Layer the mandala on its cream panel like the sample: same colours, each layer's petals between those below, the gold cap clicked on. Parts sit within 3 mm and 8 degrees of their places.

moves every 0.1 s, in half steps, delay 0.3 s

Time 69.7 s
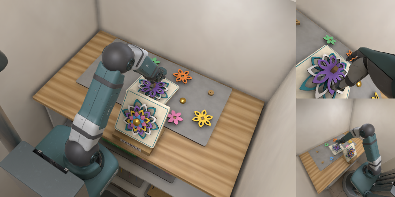C553 R531776482497600505562498579059t515496624i515597625m507543574e487656407

R593506435493510493500
R594506434493510493500
R593506432495510494500
R591506434495510494500
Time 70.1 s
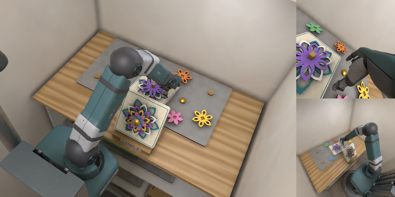C553 R551775467502600501568499574059t515496624i515597625m507543574e493656402

R588508433495508494500
R586510436495508494500
R577516444495506494500
R562524452494506497500
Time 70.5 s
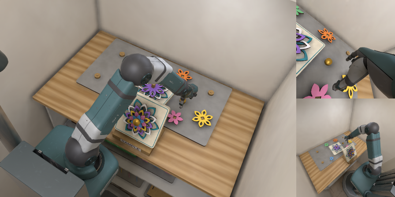C553 R571777454506600496573499568059t515496624i515597625m507543574e501659397

R545530466497504497500
R529532478497502497500
R514528489
R506520495
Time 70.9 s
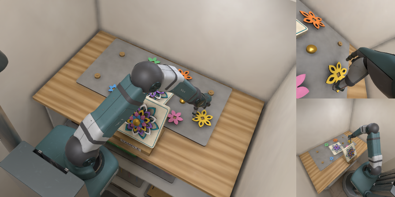C553 R585781443508599492576499565059t515496624i515597625m507543574e509663394

R500510497
hold
hold
hold
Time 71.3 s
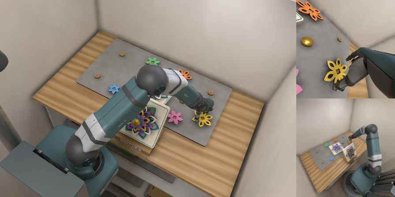C553 R588786441509599491577499564059t515496624i515597625m507543574e513667395

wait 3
R500518500
R500534500
R500538500499498499500
R500528500497496497500
R499516501495490494500
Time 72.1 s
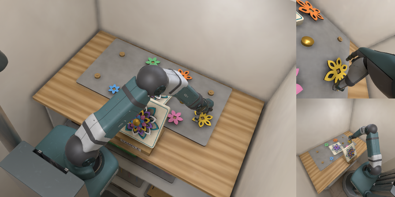C553 R588787441509599491577499564059t515496624i515597625m507543574e514668395

R497504503490482490500
R497502503488476487500
R496500501485474484500
R496502501485472481500
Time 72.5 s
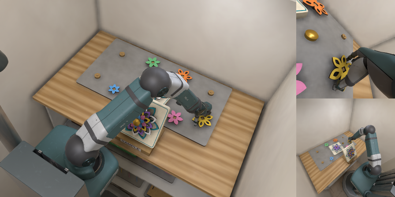C553 R588793441512599489574499567059t515496624i515597625m507543574e516672397

R496502501486472480500
R494502500486474480500
R494500500488478481500
R499498501495490491500
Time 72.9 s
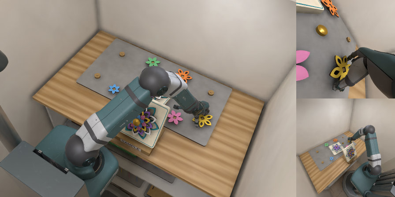C553 R588794441523596483562499579059t515496624i515597625m507543574e516672397

R503498500501504504500
R504498499507512510500
R501498499507512510500
hold
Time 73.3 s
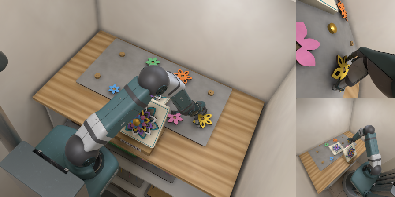C553 R588794441540590480547499588059t515496624i515597625m507543574e515672398

hold
hold
Rt500505500i500494500
hold
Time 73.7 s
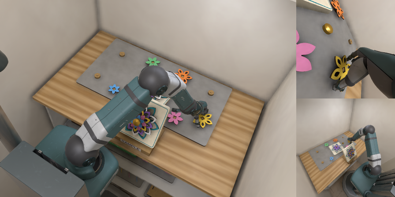C553 R588793441533593481553499585059t515496624i515597625m507543574e515672398

Rt500505500i500495500
Rt500505500i500495500
Rt500505500i500495500
Rt500505500i500495500
Rt500505500i500495500
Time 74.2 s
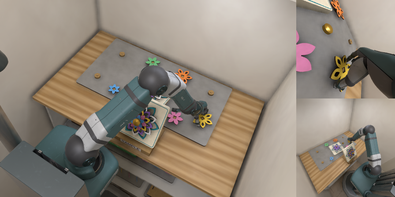C553 R588793441533593481553499585051t515501624i515592625m507543574e515671398

Rt500505500i500495500
Rt500502500i500497500
Rt500506500i500494500m500500499
Rt501510500i501490500m500500497
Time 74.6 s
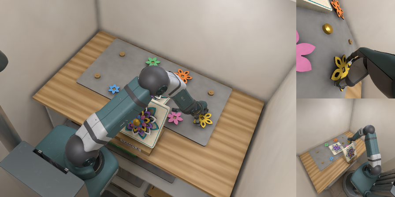C553 R588793441533593481553499585043t515506624i515586625m507543574e515671398

Rt501511500i501489500
R501492499t501512500i501488500m500500497
R501480499m500500497
R500460500m500500497
R499442501m500500497
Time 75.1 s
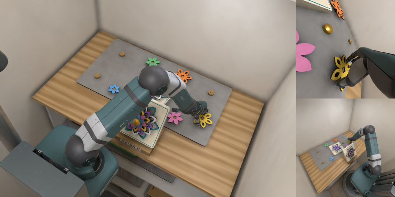C553 R588793441533593481553499585041t515507624i515584625m507543572e515671398

R487430509500498500500
R470432520500494503500m500500497
R449446534500492503500
R431472549500488503500
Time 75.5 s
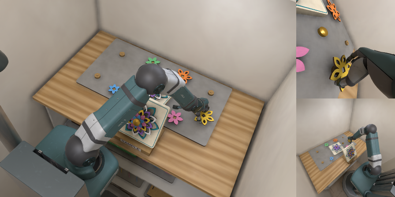C553 R588785441533593481553498585041t515507625i515584626m507543568e512667396

R418490558500484503500m500501498
R413498562500484503500
R413500562503484503500
R412502564503482503500m500501498
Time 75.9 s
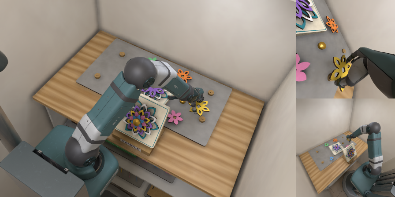C553 R578774448533593483547499588041t515507625i515584626m507543565e503659395

R410502562500482503500
R410500562500482503500
R413500562501482504500
R415500561501482504500
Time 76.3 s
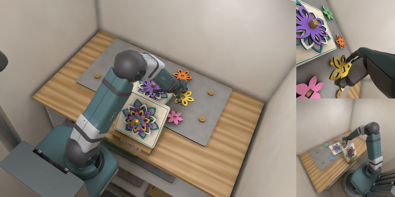C553 R560774461533594489536499593041t515507625i515584626m507544564e495656399

R420500555500484503500
R431500549500486503500
R442502541500488503500
R452506534501490501500
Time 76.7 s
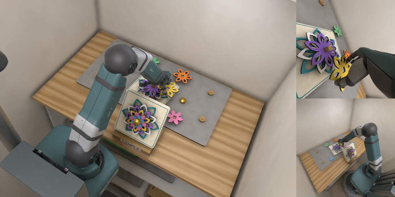C553 R542774474532594493523499597042t515507625i515584626m507545562e488655404

R465508524501494501500
R480510514
R491508505
hold
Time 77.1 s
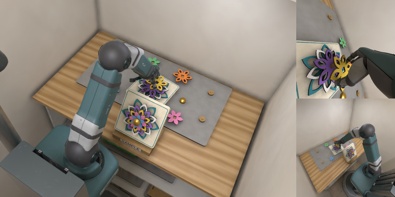C553 R529775482531595496514500599042t515507625i515584626m507545562e484656407

R499500501500500500500
hold
hold
hold
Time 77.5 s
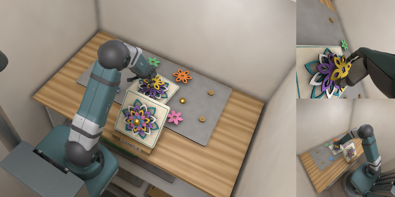C553 R527776484531595497513499599042t515507625i515584626m507545562e484657409

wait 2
R501508501501498499500
R501514504
R500516503
R500514500
R501516499
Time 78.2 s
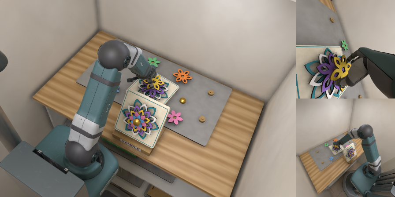C553 R527778484531595497512499599042t515507625i515584626m507545562e484657409

R501518499
R500522500
R500522500
R500514500
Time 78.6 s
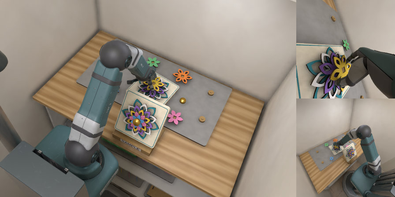C553 R527781485531595497512499599042t515507625i515584626m507545562e485659411

hold
hold
R500500500t500509500i501492500
Rt500503500i500497500
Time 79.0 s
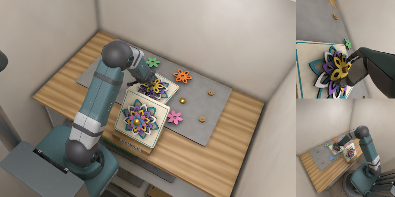C553 R527785485531595497512499599042t515507625i515583626m507545562e486661413

Rt500499500i500501500
R499500499t500497500i500503500
Rt500495500i500505500
hold
hold
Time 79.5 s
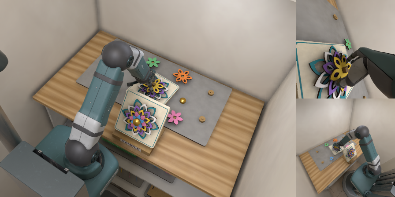C553 R527785485531595497512499599043t515506624i515585626m507545562e486661414

Rt500499500i500503500m500499505
Rm500498507
Rm500499509
hold
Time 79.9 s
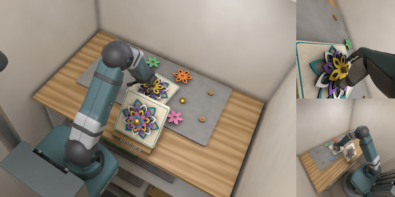C553 R527785485531595497512499599050t515502625i515589626m507545562e486661413

Rm500500505
hold
hold
R500494500t500503500i500498500
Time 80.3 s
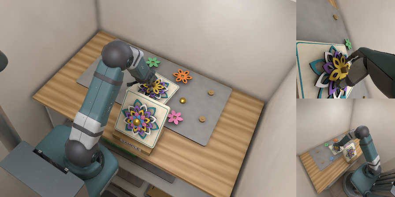C553 R527785485531595497512499599050t515502625i515591626m507543571e486661413

R500488500t501515500i501486500m500500498
R499480499t500506500i500495500m499500500
R499472499t501518499i501483499m500500498
R500460500t499493500i499507500m500500502
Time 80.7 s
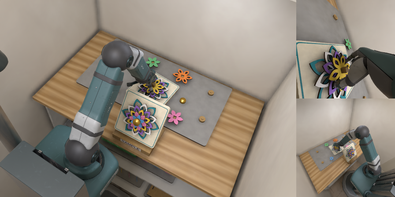C553 R527784485531595497512499599050t515502625i515591626m507543574e486661413

R501456501499498499500
R503466500494494497500i499511500
R504480502489488497500
R508482500483484494500
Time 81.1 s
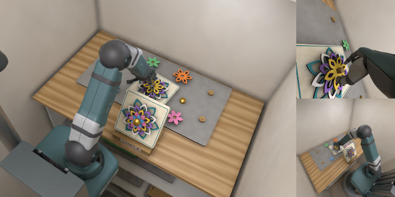C553 R526778485531595497512499599030t516516625i516578626m506543573e484658410

R511482498479478492500
R513480493476474492500
R516482493473474492500
R517486492475474494500
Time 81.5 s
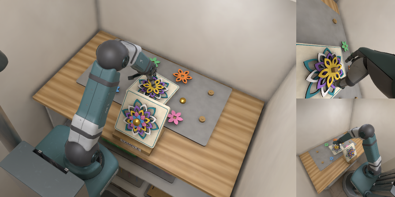C553 R527773485534594494506504600046t515504625i515589626m506543575e483655407

R519488488475474494500
R520490484475474496500
R522490482475474496500
R523494481477474496500
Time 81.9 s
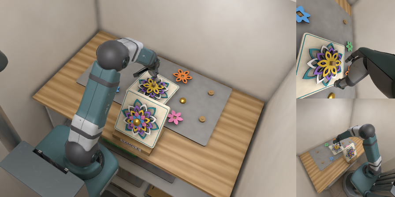C553 R531769483543589484486524596047t515504625i515589626m506543575e483655407

R525496477479474498500
R526498475477472499500
R526498475477472502500
R526500473479474504500
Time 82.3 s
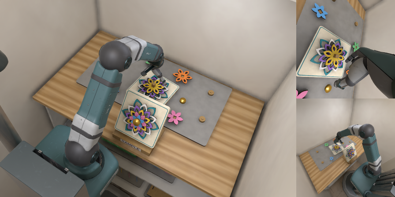C553 R536767479549584477469541585047t515504625i515589626m506543575e485656408

R526502470480474502500
R528504468481474504500
R528506468481474506500
R525508468481474506500
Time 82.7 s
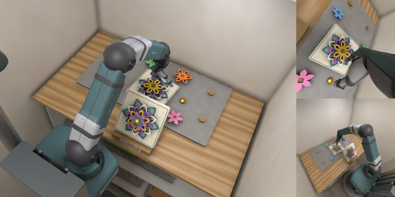C553 R541766474554580474453554570047t515504625i515589626m506543575e488658408

R527510467483474508500
R525510465484474509500
R525510465486474511500
R522512465486474511500
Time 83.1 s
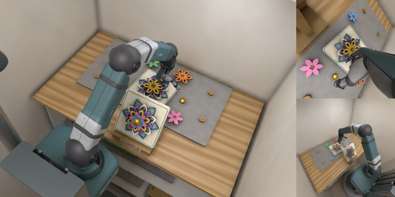C553 R547767467556579474438560551047t515504625i515589626m506543575e492661409

R522514465485474514500
R521514464487474515500
R521516464488474514500
R518516464490474515500
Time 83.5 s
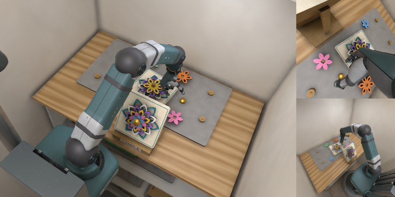C553 R551769460555580476427560533047t515504625i515589626m506543575e497664409

R515516464491476517500
R512518466491476517500
R512520466492474518500
R510520466494474520500
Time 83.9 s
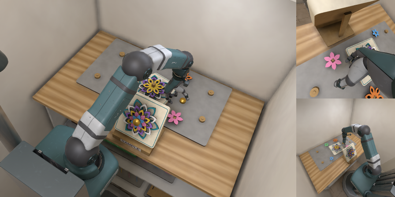C553 R556773452550584479416553509047t515504625i515589626m506543575e503668409

R508520468495476521500
R505520468495476521500
R502520470498476521500
R501520475499478520500
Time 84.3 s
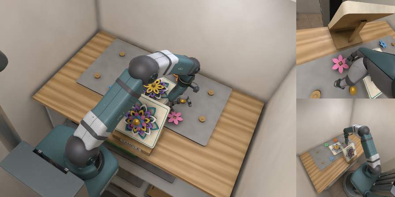C553 R559777444542589483409541490047t515504625i515589626m506543575e508672408

R499516479499482517500
R499512484500486514500
R499508490498490510500
R499504496
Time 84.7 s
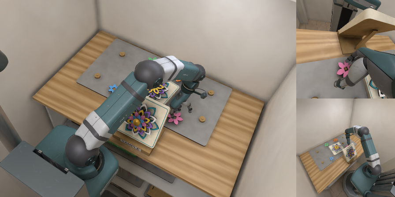C553 R559781438532594487407528474047t515504625i515589626m506543575e512677408

hold
R497500500500500500500
hold
hold
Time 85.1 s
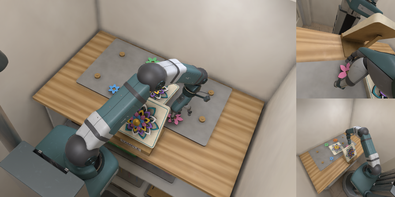C553 R559784435524597490408519465047t515504625i515589626m506543575e514679408

hold
R500516500
R500530500
R500534500
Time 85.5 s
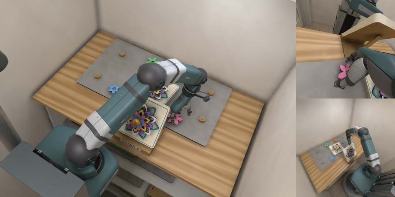C553 R559784435524597490408519465047t515504625i515589626m506543575e514679408

R497530503
R487518512500496500500
R479506522500492500500
R478500526501492499500
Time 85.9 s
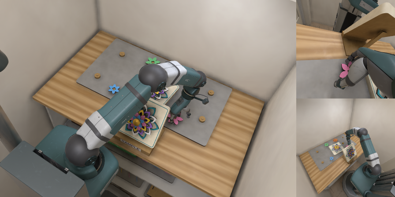C553 R559790435524597489408519465047t515504625i515589626m506543575e515682409

R481498526501492499500
R488498519500494500500
R494500511
R497500506
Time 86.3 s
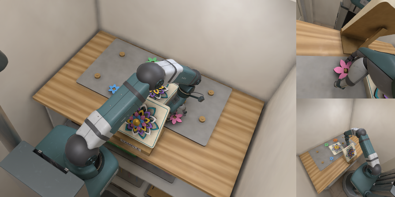C553 R554791440525596491410519461047t515504625i515589626m506543575e514683412

hold
hold
hold
hold
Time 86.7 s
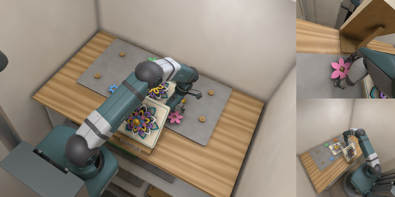C553 R553791442525596491411519459047t515504625i515589626m506543575e512683413

R501500499503494503500
R500502497504488507500
R500504494502486511500
R502504496498486516500
R503506500491490520500
R503510503484498521500
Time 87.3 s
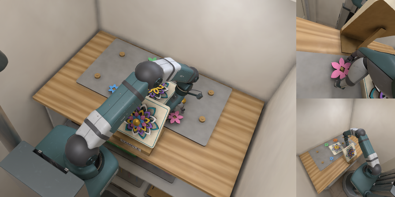C553 R553791442523597494412518455047t515504625i515589626m506543575e512683413

R503508503485502514500
R500504500490504504500
R499502499494504500500
hold
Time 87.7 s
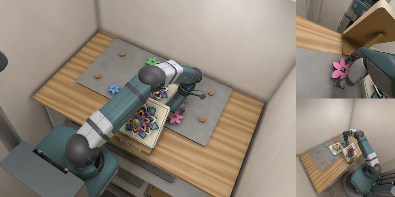C553 R553793442510599489414503449047t515504625i515589626m506543575e516691415

hold
R500500500500500500500
Rt500503500i500497500
hold
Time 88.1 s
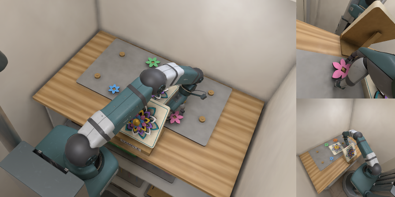C553 R553793441508598484413499451047t515504625i515589626m506543575e517695416

hold
Rt500503500i500497500
Rt500503500i500497500
Ri500497500
Rt500503500i500496500
Rt500503500i500496500
Ri500496500
Rt500503500i500495500
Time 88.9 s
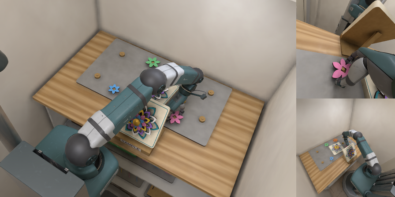C553 R553793441508598484413499451040t515509625i515583626m506543575e517695416

Rt500503500i500495500
Rt500503500i500499500
Rt501501500i501497500
Rt501505500i501493499m500500498
Rt501509499i501489498m500500497
Rt501510499i501488498
R500498500t501511498i501488498m500500497
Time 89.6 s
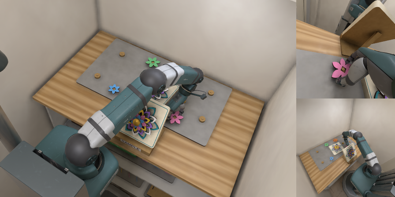C553 R553793441508598484413499451034t515512625i515579626m506543575e517695416

R500488500t500510499m500500497
R501476501m500500497
R501464507m500500497
R502456511500498500500
